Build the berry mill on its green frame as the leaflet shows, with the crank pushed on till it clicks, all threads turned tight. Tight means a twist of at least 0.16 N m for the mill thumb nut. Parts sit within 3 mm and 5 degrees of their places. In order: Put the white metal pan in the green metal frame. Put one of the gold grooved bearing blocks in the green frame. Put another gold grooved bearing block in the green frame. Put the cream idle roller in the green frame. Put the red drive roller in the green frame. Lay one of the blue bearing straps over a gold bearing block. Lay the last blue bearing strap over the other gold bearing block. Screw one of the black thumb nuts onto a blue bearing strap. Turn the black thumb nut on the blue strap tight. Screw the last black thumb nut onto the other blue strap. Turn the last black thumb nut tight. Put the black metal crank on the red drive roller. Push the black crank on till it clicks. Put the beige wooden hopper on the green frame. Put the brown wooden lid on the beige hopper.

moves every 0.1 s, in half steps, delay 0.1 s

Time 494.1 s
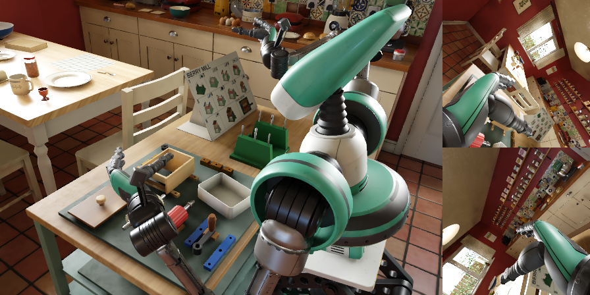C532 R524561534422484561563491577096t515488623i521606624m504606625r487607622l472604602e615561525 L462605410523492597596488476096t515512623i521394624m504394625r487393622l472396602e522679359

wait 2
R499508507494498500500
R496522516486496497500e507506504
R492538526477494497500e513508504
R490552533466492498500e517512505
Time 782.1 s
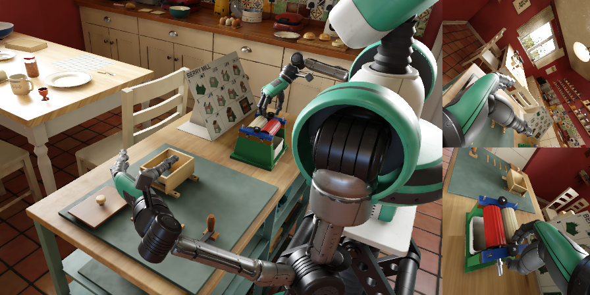C532 R557648560500600501410500457039t515520625i524575625m506573625r490540566l479539559e643602523 L465605407523492597596488476096t515512623i521394624m504394625r487393622l472396602e555644365

R500500500500502500500t500505500i500496500m500495500
Rt500504500i500496500m500495500
R500498500500504500500t500505500i500496500m500495500
R499498499500506500500t500499500i500496500m500495500
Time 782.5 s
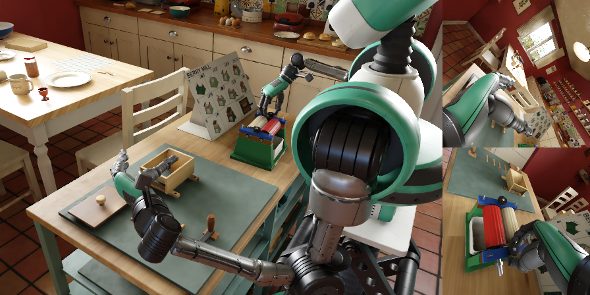C532 R557648560500600501409500458029t515525625i523570625m506568625r490540566l479539559e643602523 L465605407523492597596488476096t515512623i521394624m504394625r487393622l472396602e555644365

R499500499500508500500i500496500m500495500
R500500500500518500500i500496500m500500499
R500500500500552500500i500496500m500501499
R500500500500588500500i500496500m500501500
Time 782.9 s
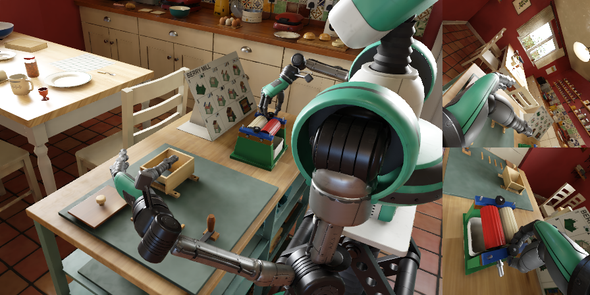C532 R557648560500600501406500465026t515523625i523565625m506563626r490540566l479539559e645602522 L465605407523492597596488476096t515512623i521394624m504394625r487393622l472396602e555644365

R503500500500606500500t500508498i500498499m500497499e549516458
R501498501501602501500t501519495i499493497m500491497r500500497l500501498
R499498501501566501500t502527491i498489496m499486495l500500497
R499498501501526501500t504524493r500500497
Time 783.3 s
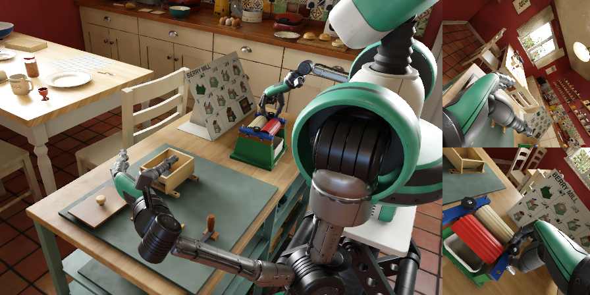C532 R557648560500600500407500537022t513527624i524563625m506564625r490540565l479539558e654605514 L465605407523492597596488476096t515512623i521394624m504394625r487393622l472396602e555644365

Rt506520495i498492498m499489496r500500497l501501498
Rt508523493i498491497m500488495r500500497l501501498
R500498503500506500500t508527490i498489496m500486493r500500497l501501498
R500498503500530500500r500500497l500500498
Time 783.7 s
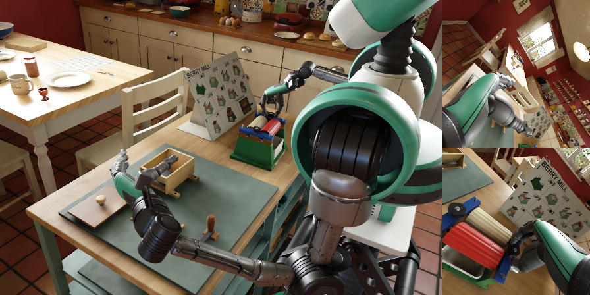C532 R557648560500600501409500541021t512527624i524562625m506564625r490540561l479540555e654606514 L465605407523492597596488476096t515512623i521394624m504394625r487393622l472396602e555644365

R500498503500556500500l500500498
R500498503500570500500t509527491r500501497l500500498
R500498503500570500500
R501498504500546500500t513527491m499484493l500501498
